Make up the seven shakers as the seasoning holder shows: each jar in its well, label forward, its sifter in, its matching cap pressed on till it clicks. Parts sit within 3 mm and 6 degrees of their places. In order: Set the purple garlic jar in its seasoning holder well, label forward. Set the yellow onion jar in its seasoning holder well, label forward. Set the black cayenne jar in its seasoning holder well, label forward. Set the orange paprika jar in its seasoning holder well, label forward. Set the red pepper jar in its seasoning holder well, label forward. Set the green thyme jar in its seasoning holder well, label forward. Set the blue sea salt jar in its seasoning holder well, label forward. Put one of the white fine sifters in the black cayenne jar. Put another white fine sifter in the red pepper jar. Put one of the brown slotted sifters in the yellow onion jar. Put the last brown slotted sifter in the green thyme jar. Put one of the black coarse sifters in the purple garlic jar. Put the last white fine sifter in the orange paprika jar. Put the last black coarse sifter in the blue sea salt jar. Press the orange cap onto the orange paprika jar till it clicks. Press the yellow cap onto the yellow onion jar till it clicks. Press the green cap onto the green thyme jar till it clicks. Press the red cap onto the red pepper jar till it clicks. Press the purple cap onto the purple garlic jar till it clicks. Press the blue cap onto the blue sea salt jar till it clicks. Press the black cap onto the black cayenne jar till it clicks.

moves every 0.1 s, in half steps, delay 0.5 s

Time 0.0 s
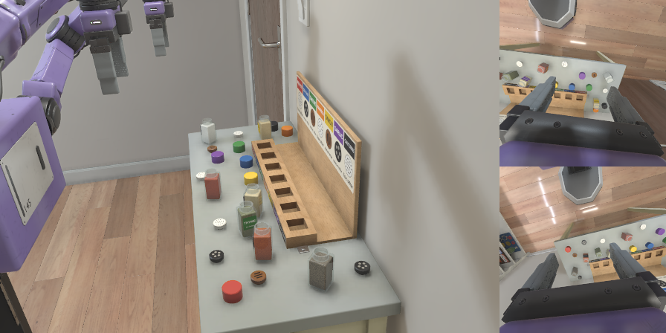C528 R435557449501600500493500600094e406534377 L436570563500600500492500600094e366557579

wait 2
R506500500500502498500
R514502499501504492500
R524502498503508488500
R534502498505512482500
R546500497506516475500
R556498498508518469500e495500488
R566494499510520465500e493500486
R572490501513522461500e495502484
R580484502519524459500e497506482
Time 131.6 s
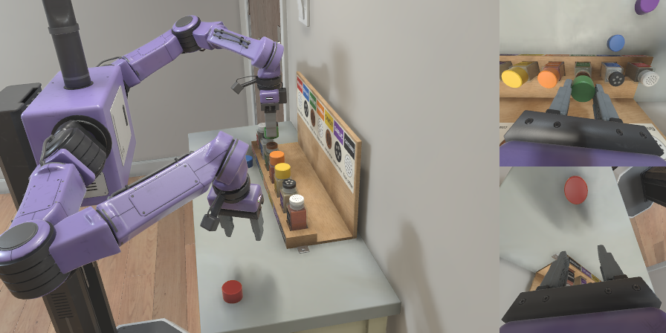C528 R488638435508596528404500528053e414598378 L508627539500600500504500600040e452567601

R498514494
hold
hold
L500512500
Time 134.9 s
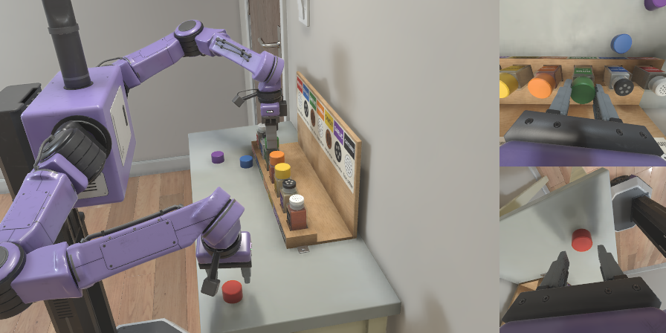C528 R481650419502593536400500504053e399608379 L508636539500600500504500600040e453570601

R498540500 L500522500e506518502
R500530500 L500522500
R500520500498500500500 L500514500
hold
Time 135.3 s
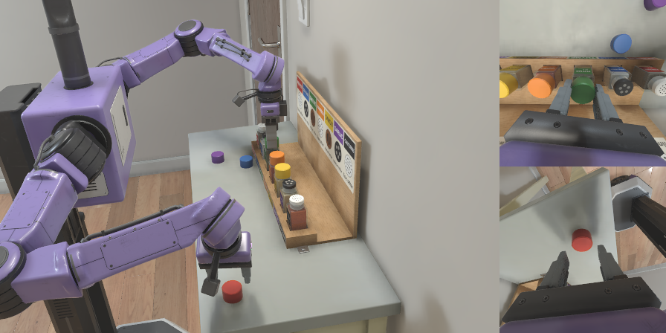C528 R481651419502593536400500504053e399608379 L508636539500600500504500600040e453570601

R498504500
hold
R500500500500500500460 L498502500500500500514
R500500500500500500460
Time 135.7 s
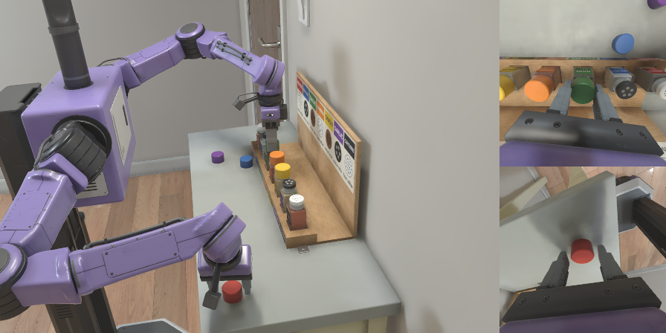C528 R480658419502593536400500504053e398609379 L508639539500600500504500600040e454573602

R500500500500500500460
hold
R500496502 L500496500
R500480504 L500480500
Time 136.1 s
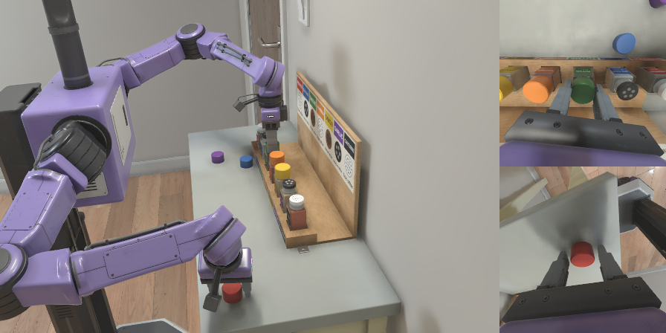C528 R480659419502593535400500504053e398609379 L508639539500600500504500600040e454573602

R501464510 L500458502
R505450536500502500500 L500438506
R509446568500504500500 L501430516500502498500e486472507
R513448595500506500500 L503440544499510492500e474484536
R516452611500506500500 L505458578499518486500e462500565
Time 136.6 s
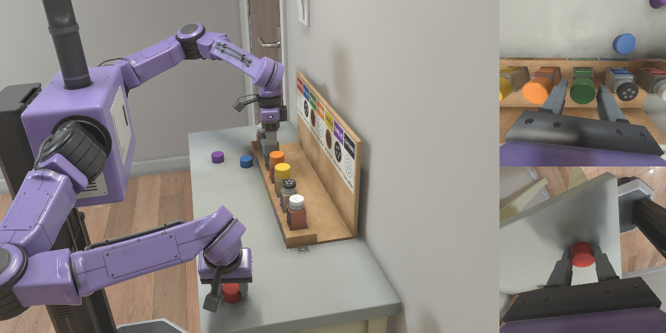C528 R480659419501593536400500504040e398609379 L508639539500600500504500600054e454573602

R516458619502508500500 L507480606499524482500e450518588
R517460621502508500500 L509492622497528480500
R517464621502508500500 L507504624497528480500
R518466619502508500500 L507510624496528478500
